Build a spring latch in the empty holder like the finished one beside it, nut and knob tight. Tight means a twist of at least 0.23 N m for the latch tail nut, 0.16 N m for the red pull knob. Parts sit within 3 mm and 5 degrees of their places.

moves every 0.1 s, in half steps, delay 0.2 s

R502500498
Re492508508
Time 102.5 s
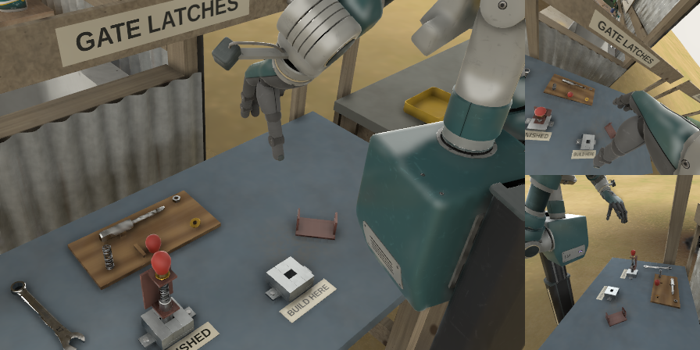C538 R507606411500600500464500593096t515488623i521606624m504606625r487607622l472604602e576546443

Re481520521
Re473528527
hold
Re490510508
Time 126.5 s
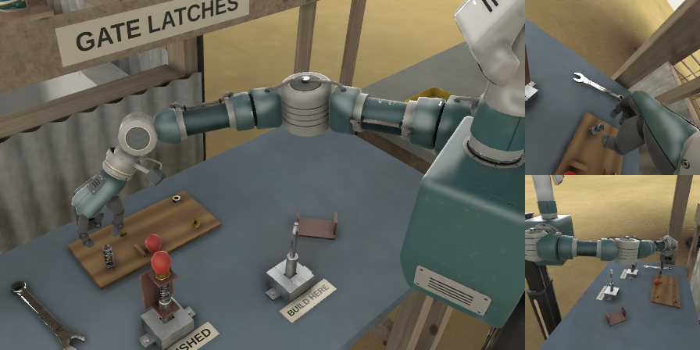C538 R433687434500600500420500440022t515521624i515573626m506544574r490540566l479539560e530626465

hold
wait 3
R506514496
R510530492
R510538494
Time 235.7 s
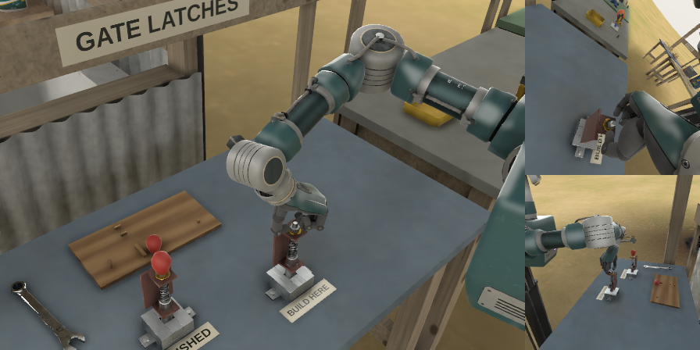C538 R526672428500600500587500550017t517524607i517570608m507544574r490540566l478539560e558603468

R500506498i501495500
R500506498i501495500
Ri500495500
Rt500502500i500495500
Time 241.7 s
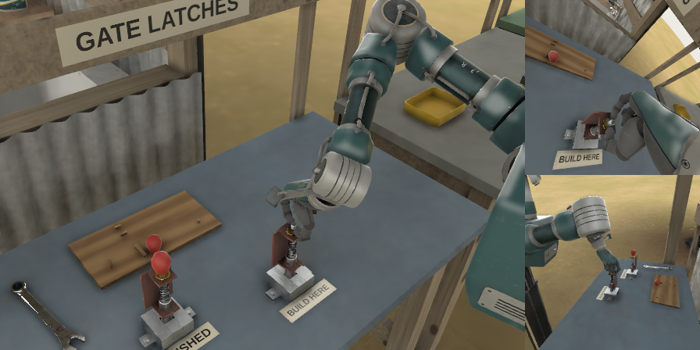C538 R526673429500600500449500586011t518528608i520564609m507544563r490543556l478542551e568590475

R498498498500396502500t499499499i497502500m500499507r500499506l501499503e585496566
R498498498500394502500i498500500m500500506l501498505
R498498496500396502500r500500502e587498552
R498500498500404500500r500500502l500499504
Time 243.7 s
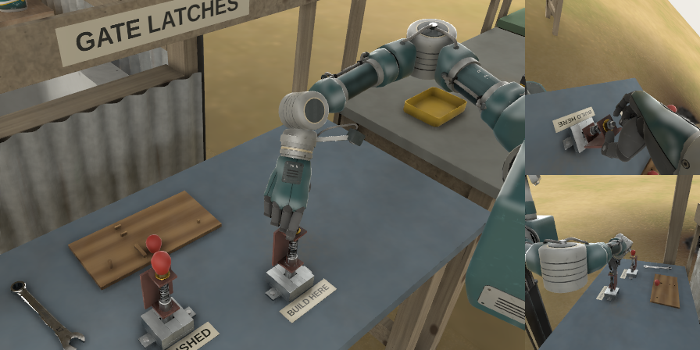C538 R525673428500600499482499402017t517524607i517570608m507543574r490540566l478539559e592610497

hold
R500504500502500500500t501505500i501495500
R500506502
R500506502i501495500
R502504500i500495500
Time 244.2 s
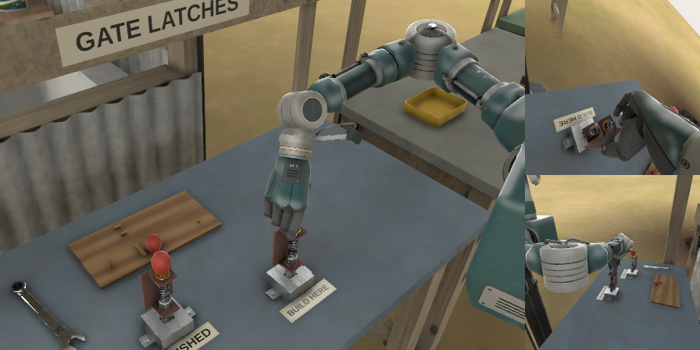C538 R525673428500600500483500402014t517526607i517567608m507543574r490540566l478539559e592610497

Rt500501500i500495500
R502502496t500502500i500495500
Rt500503500i500500499
R502502494t500504500i500501500
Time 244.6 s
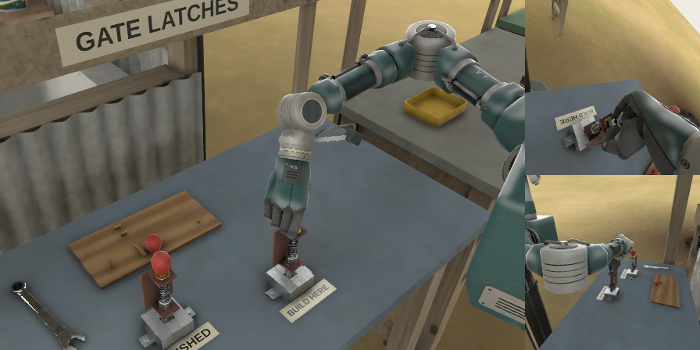C538 R525674429500600500482500402008t518529607i518561608m507543574r490540566l478539559e592611497

R502500494t500502498i501496498
R504500494500506500500t501508495i502489495m500500498r500500497l501500498
R502500496500538500500t501513492i503483491m500500497e524478509
R502500500502570500500t502516491i503483490m500500497r500500497l501501497
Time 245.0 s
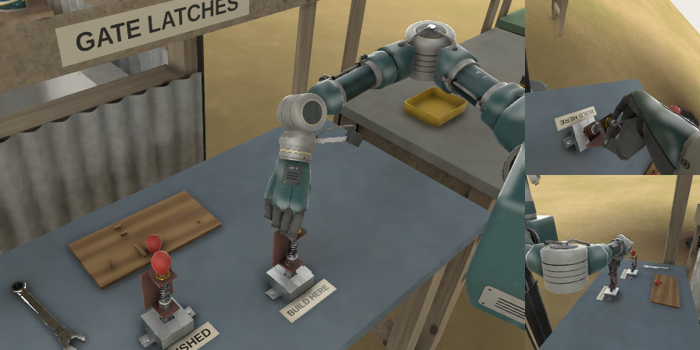C538 R525674428500600500482500402005t518532606i518561608m507543574r490540566l478539559e592611497

R502500500502574500500t501517491i503482490m500500497r500500497e530432503
R502502500500566500500t501517491m500500497r500500497l501500498
R500502500500560500500m500500497r500500497l500500498
R502502498500542500500m500500497r500500497l500500498
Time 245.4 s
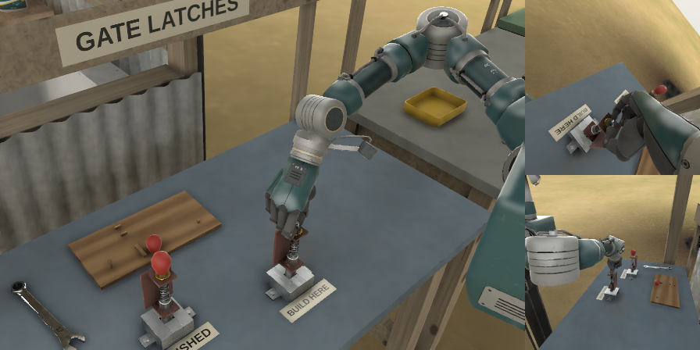C538 R525674428500600501441501419004t518532606i519560608m507543570r490541562l479540556e597598498

R500502498500520500500
R500502500500506500500t503517490i503482488m500500497r500501497l500501498
R500502500
hold
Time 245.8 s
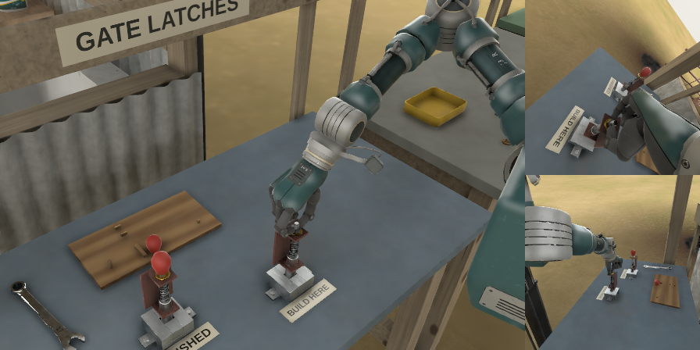C538 R525674428500600500423500436004t517532607i519560609m507543566r490540559l479540554e598593496

R502502500502516500500m500501498r500501498l500501498e504522508
R502504500502538498500e509542516
R502504500500554498500e507564518
R502504500500566500500e499584514
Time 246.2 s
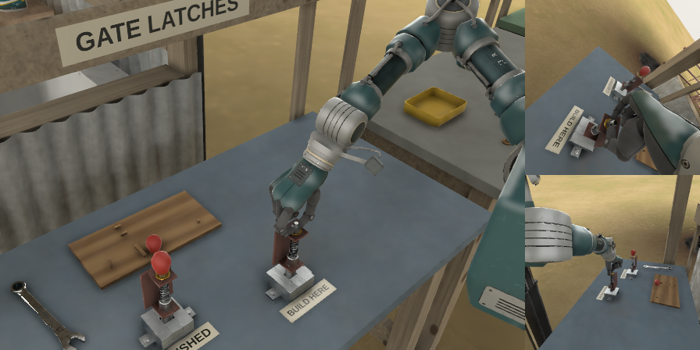C538 R525674428500600501419500442005t517532607i519560609m507544564r490542557l478541551e599597498

R502504502500584500500e478578501
R500504502500582500500m500501500r499501500
R500504500502548502500
R498504502502518500500
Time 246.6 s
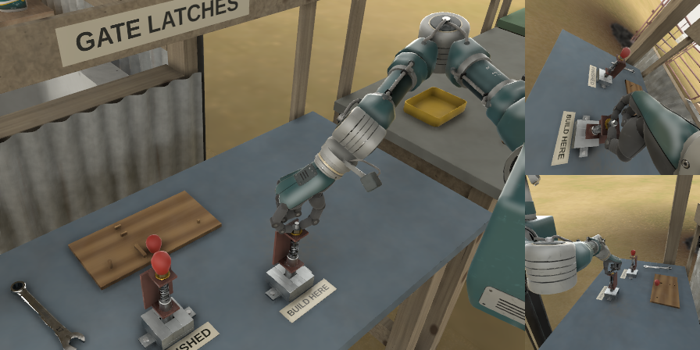C538 R526674428500600500401500489005t514532607i519561609m507544563r490542556l478542551e595610499

hold
Rt509517490
R500500498500500500500
hold
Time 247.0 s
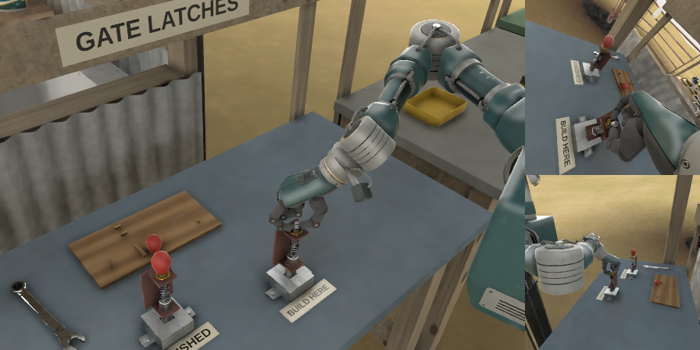C538 R526674428500600500400500502006t512532607i520561609m507545563r490543556l478542551e594611498

hold
Rt510518490
R502500496500500500500
hold
hold
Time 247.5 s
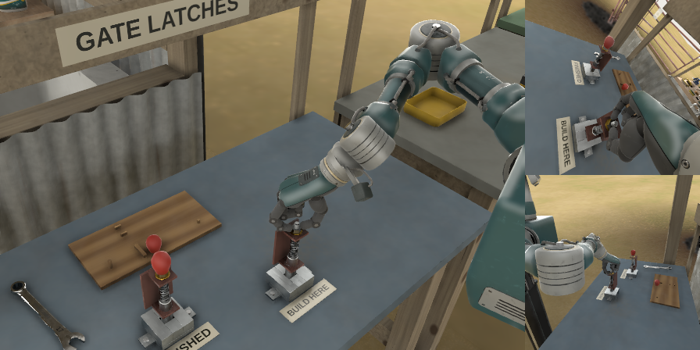C538 R526673428500600500400500500006t513532607i520561609m507545563r490543556l478542551e594611498

hold
R500502500502504500500t508515492i502484490
R498504504502508500500t503506498i500493497
Rt500499500i501500500
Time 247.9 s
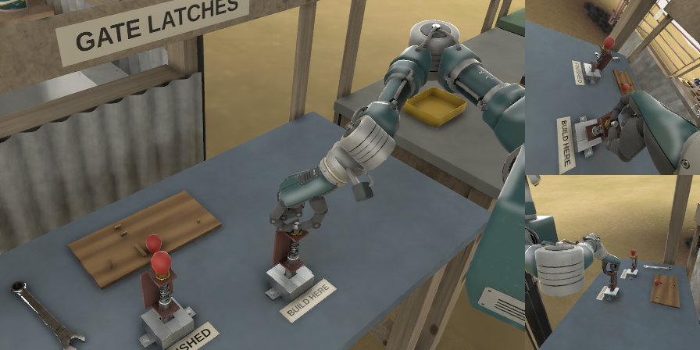C538 R526673428500600500400500500006t513532607i519561609m507545563r490543556l478542551e594611498

R498502504i502501500
R498488504t500498500i501502500
R500470500t500497500i500503500
R502462496t500494501i499506500m500499502r500499501l500499501
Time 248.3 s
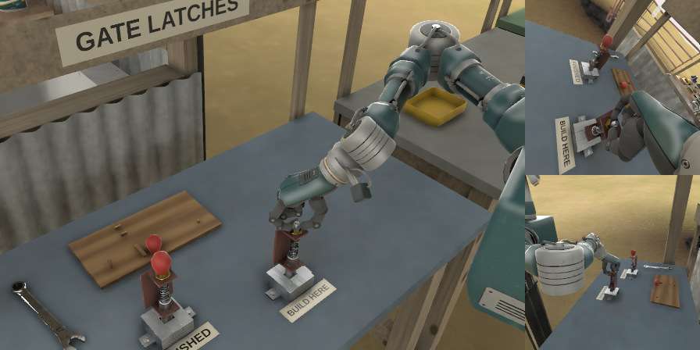C538 R526673429500600500400500503008t514531607i520562609m507545563r490543556l478542551e594611498

R502466494t501492499i498510499m500499505r500497503
R500478496t502494499i498508499m500498507r500498506l500499504
Ri498504499m500499507r500499504l501499503
Rt502500500m500500506r500500503l501499506
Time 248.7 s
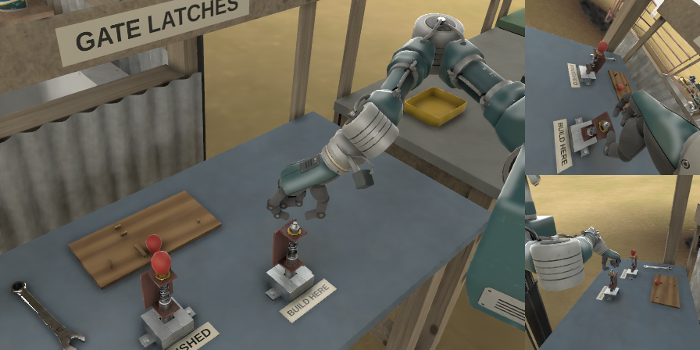C538 R526666429499600500400499503020t514523607i518571608m507544568r490540559l478541552e595607498

Rr500500502
Rt501500500l500500501
R502500496t501498504i500504506m499500505r500500502
Rt501489513i501514514m499501521r500500502
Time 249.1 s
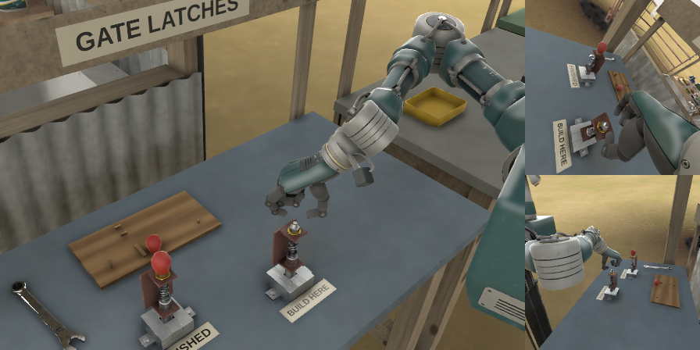C538 R526666429500600500400500503020t516522606i517572608m507544573r490540563l478540558e595607498

Rt500478517i503526516m498522542l500500501
Rt499471512i506528509m500555545r500500502
Rt499476504i505516503m501554529r500500502
Rt499487499i504505500m502541509l501500502
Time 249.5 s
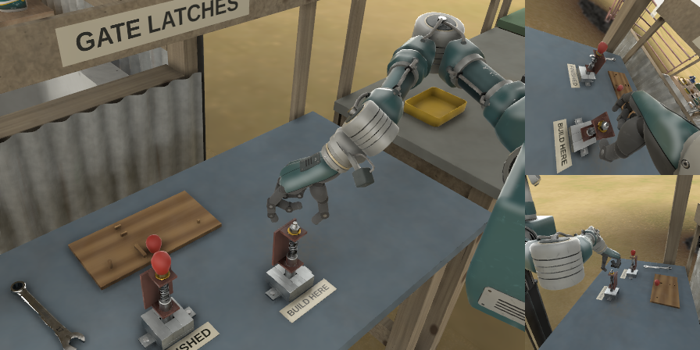C538 R526666429500600500400500503065t517501624i520598625m504564616r490540565l478540557e595607498

Rt499495499i502502500m501518500
hold
Rl500499501
hold
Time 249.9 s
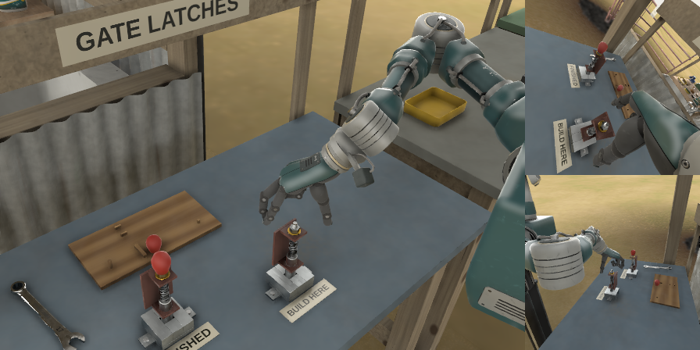C538 R526666429500600500400500503096t515488623i523603625m506606625r490540566l479540559e595607498

R500496498500498500500t500503501i500498501m500497500
R492480498t500508501i500492500m500492500
R484464501500496500500t500511501i500489500m500488500e502472494
R468464506502494500500t500511500i500490499m500488500
R456474508500492500500t500512500i500490500m500488500
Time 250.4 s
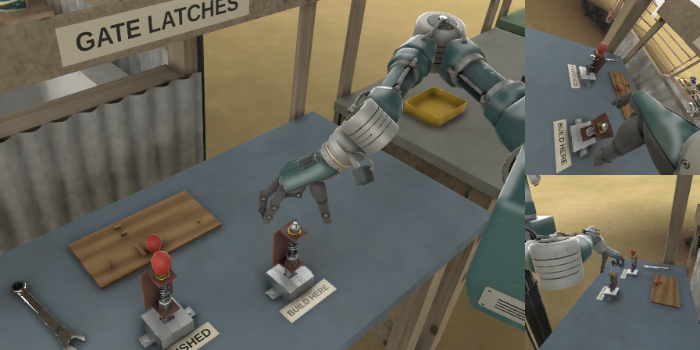C538 R524663429500600500400500502091t515493624i523598626m506601625r490540566l478539560e595604498

R448486510500492500500t500513500i500487500m500488500
R446496511500492500500t500512500i500494500m500488500
R444504511500490500500t500505500i500495500m500495500
R444508511500490500500t500504500i500497500m500496500
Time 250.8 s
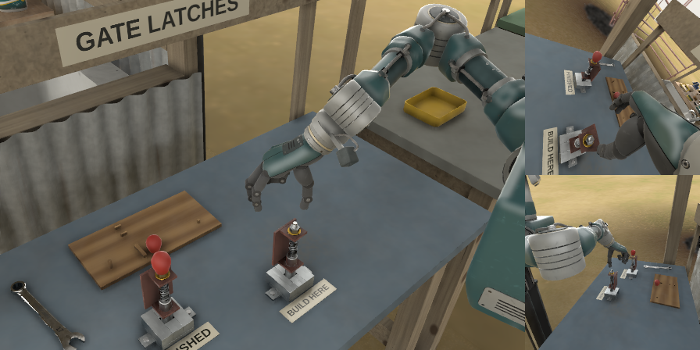C538 R515659432500600500400500496061t515508624i523583625m506585625r490540566l478539560e592603496

R442510511500492502500t500505500i500496500r500500499l501500499
R443512513500492502500t500501500i500498500r500501500l501500500e475512489
R443516513500490502500t500504500i500498500m500497500e473512487
R443518513500490502500t500499500i501500500m501500500e471514485
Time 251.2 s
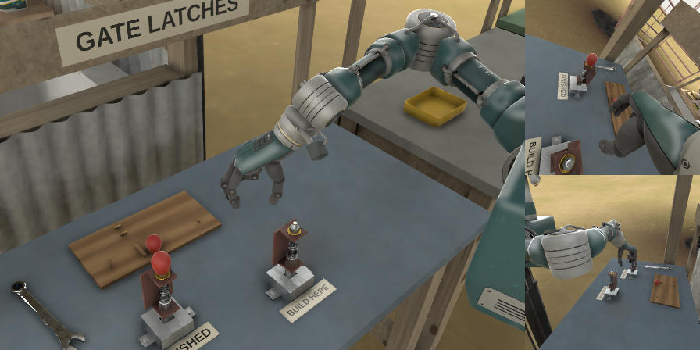C538 R503661435500600500401500490050t515515624i523579625m506580625r490540566l479539559e586605494

R444520511500490500500m500501500
R444520511500490500500i500501500m500501500
R444522511500490502500
R444524511500492502500
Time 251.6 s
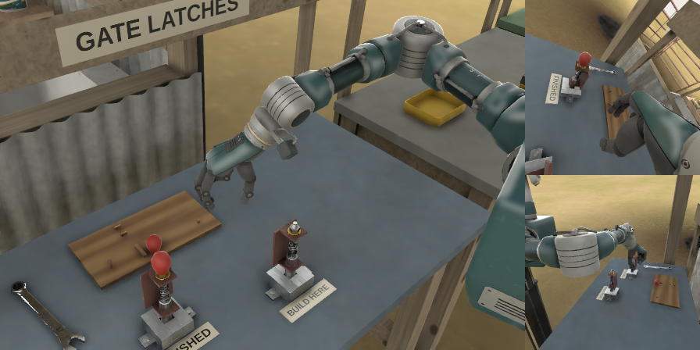C538 R490665438501600500402501482049t515515624i524579625m506579625r490541566l479539560e580608490

R447524513500492502500
R447524513502492502500
R446526511502492500500
R448526508500490500500e463526470
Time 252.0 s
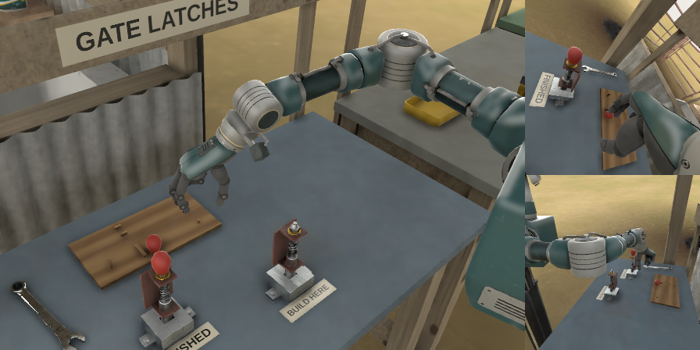C538 R478670441500600500403500475050t515514624i524579625m506579625r490541566l479539560e573614486

R450530510500490502500e467524470
R450530510500492502500r500499500
R452530510500494502500
R454530508500494500500
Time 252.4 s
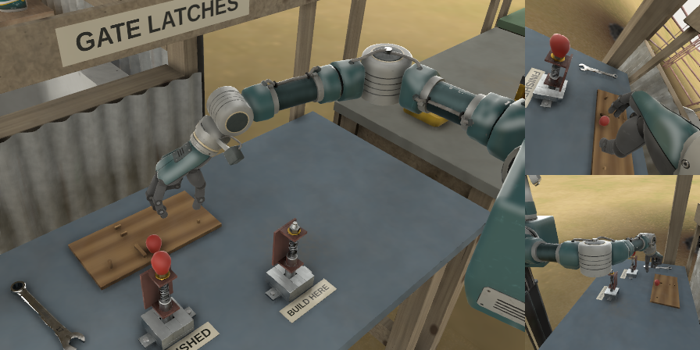C538 R467677444500600500405500469050t515514624i524579625m506579625r490541566l479539560e566620479

R458534508500492500500
R462536508502494502500
R474538505502496502500
R486536501
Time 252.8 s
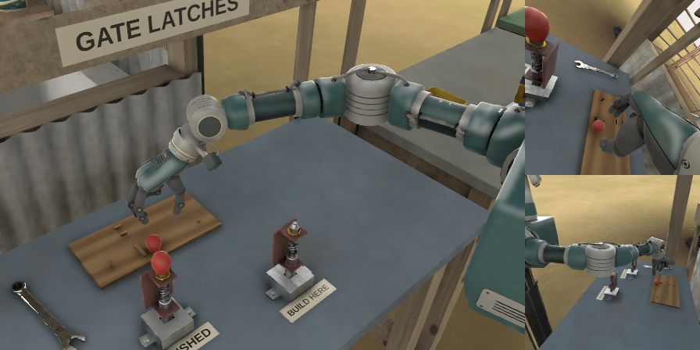C538 R457684447501600500407501463050t515514624i524579625m506579625r490540566l479539560e558627470

R494522498
hold
hold
R502498498
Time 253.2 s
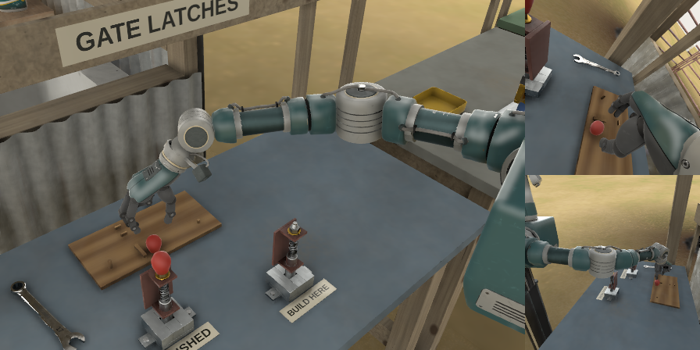C538 R454690448500600500407500462050t515514624i524579625m506579625r490540566l479539560e556630466

R502500498
R502514494
R504530490500498500500
R504538492
R504536496500500500500
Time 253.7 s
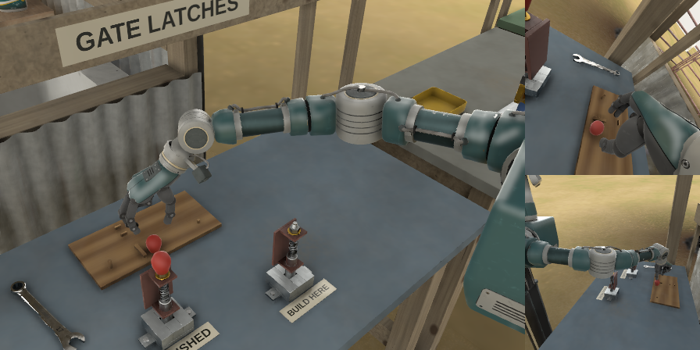C538 R454692447500600500407500462050t515514624i524579625m506579625r490540566l479539560e556632465

R504534496
R502530498e495512482
R502516498
hold
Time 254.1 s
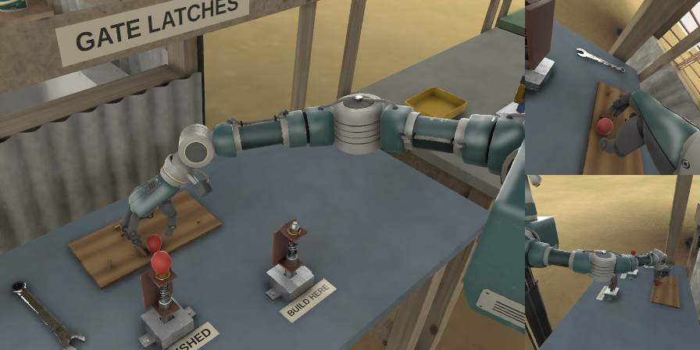C538 R454700447500600500408500462050t515514624i524579625m506579625r490540566l479539560e556636463

hold
R502498498
Rt500503500i500497500m500497500
Rt500505500i500495500m500495500
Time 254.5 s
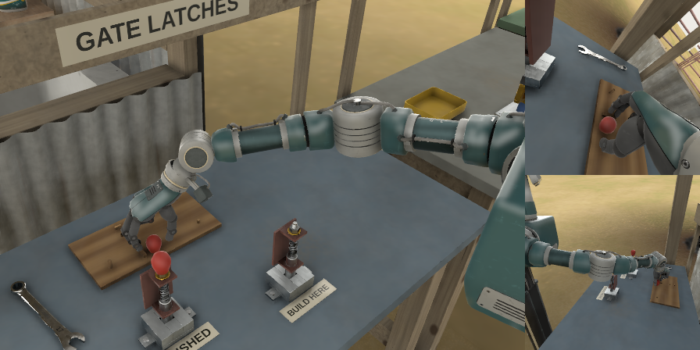C538 R454702447500600500408500462050t515514624i524579625m506579625r490540566l479539560e556636463

Ri500495500m500495500
Rt500504500i500495500m500495500
Rt500504500i500495500m500495500
Rt500504500i500495500m500495500
Rt500504500i500495500m500495500
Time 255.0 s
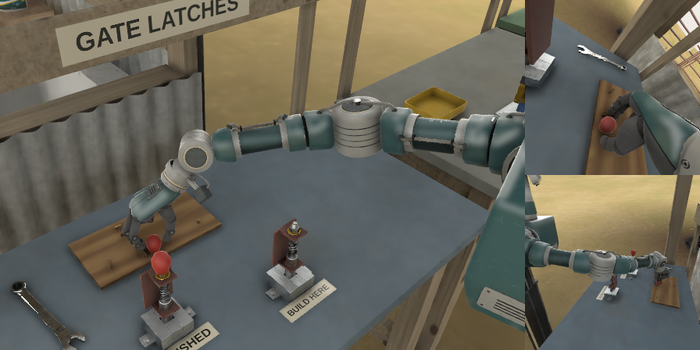C538 R454702447500600500408500462039t515519624i524573625m506573625r490540566l479539560e556636463

Rt500504500i500495500m500495500
Rt499504500i500495500m500495500
Rt499504500i500498500m500495500
Rt500499500i500501500m500495500
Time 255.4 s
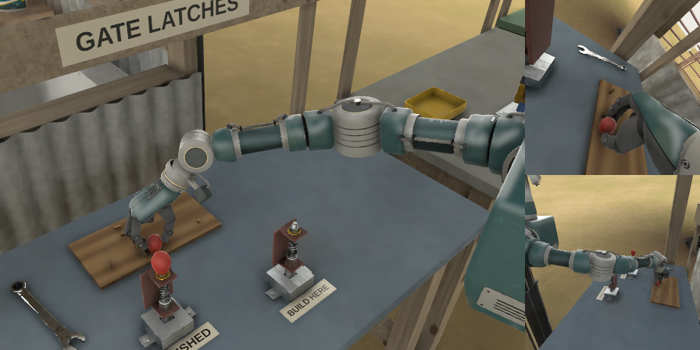C538 R454702447500600500408500462028t515524624i524567626m506567625r490540566l479539560e556636463

Rt500502500i500498500m500499500
R502500496t501507499i500495499m500498499r500500499l500500499
R502496496t501510498r500500497l500500498
R504474496500498500500t501508498l500500497
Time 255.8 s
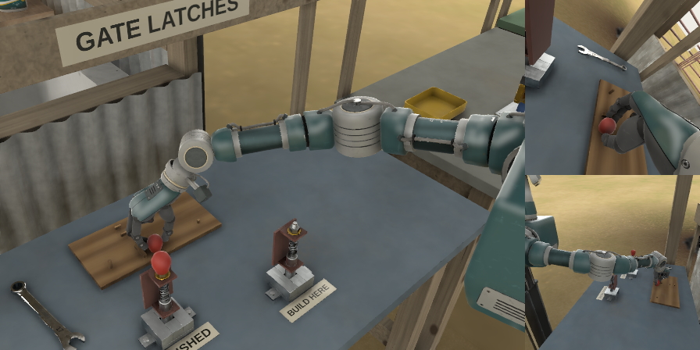C538 R454702447500600500408500462027t515523625i524567626m506564626r490540566l479539560e556636463

R508450498500494500500t501508498i499496499m500497499r500500497
R516444495500484500500t501508498i499495498m500496498r500500497l501501497
R524450493500472500500t501509498r500500497
R530460491500466500500r500500497l501501498
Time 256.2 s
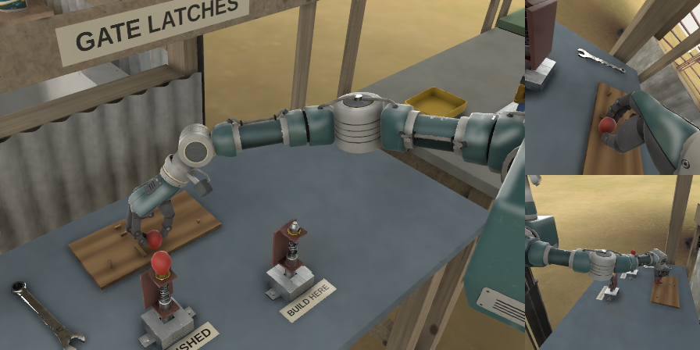C538 R455695446500600500409500459025t515525624i524566626m506564626r490540563l479539557e557633466

R532466490500462500500i499495499r500500497l500500498
R537466488500454500500l500500498
R545462484500442500500t501510498r500501497l500500498
R559456481500426500500t501511498i499494499l500501498e496484498
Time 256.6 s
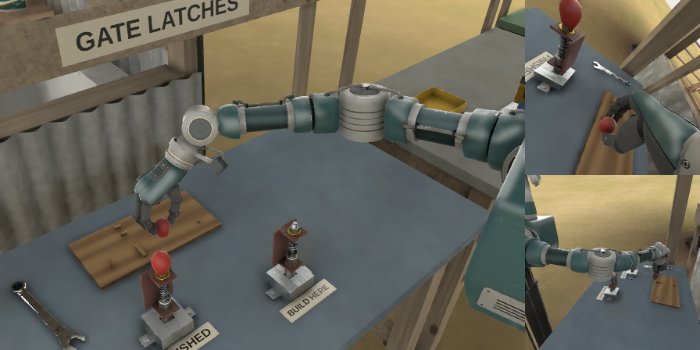C538 R461687445500600500423500436025t515525624i524566625m506563625r490540560l479540554e559631470

R569454479500412500500t501512497i499493498m500496498e490478490
R575452478502404500500r500501499l500501499e485478483
R577454476502400500500l500501499e479478475
R577456476500400498500r500501499e479474471
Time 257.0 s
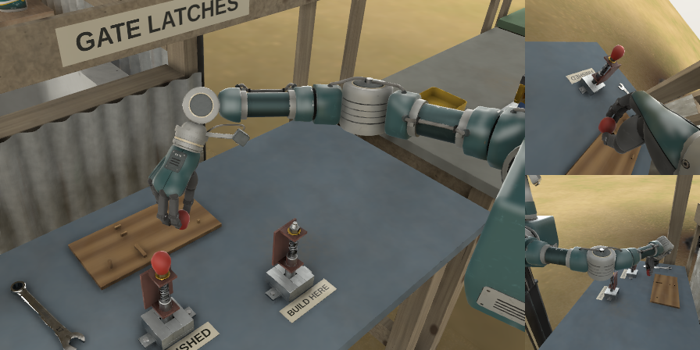C538 R474678442499600500470500405024t515525624i524566625m506563625r490541557l478541552e559628470

R579462476500400498500
R579462476502400498500
R579464476502402498500r499502499e489460488
R577466476502402498500
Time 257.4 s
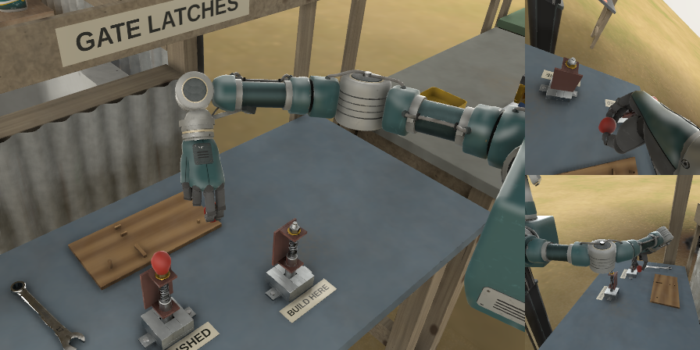C538 R490669437499600499542500409024t515525624i524566625m507563625r490542556l478542551e556623467

R577468478504402498500
R577472478504400500500
R577474478502402498500e512374493
R573478481502410498500e512384489
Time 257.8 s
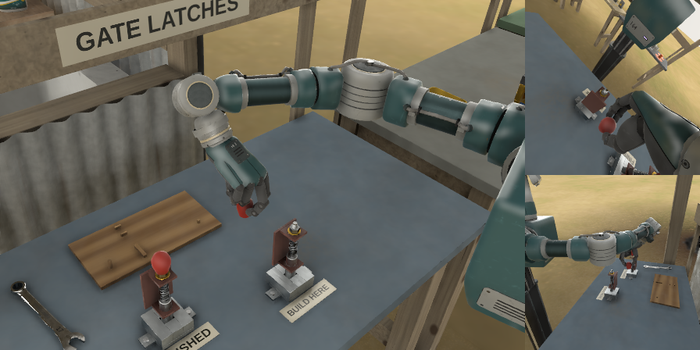C538 R506661433499600500592501460024t515525624i524566625m507563625r490543556l478542551e557613468

R567480483502420498500e512436495
R551490486502434498500e510466500
R538494490502450498500e508460492
R532498490500460498500e508468494
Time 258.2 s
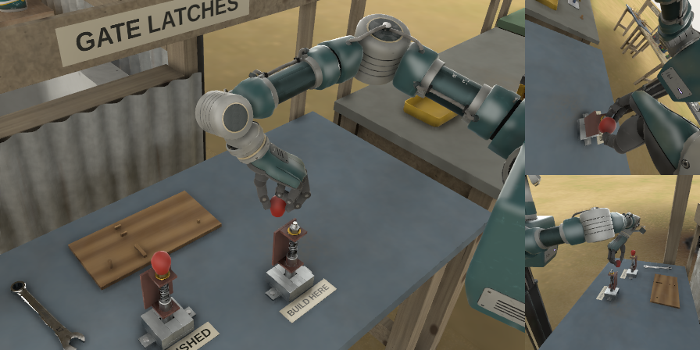C538 R520657429499600500597501523024t515525624i524566625m507563625r490543556l478542551e559595467

R529500489500464500500e506484500
R524510491500470500500e502498502
R518516493500478500500
R510514496
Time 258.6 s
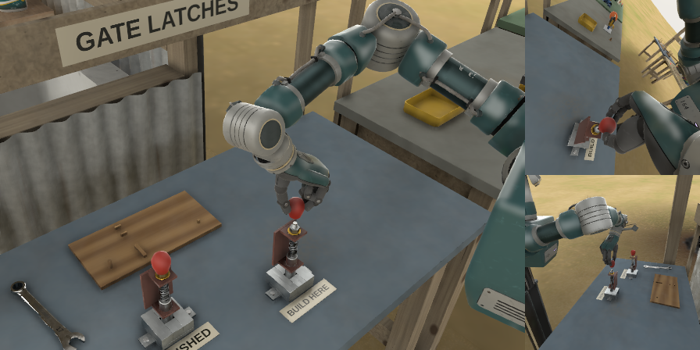C538 R527657427500600500586500551024t515525624i524566625m507563625r490543556l478542551e561591467

R504504498500496500500
hold
hold
hold
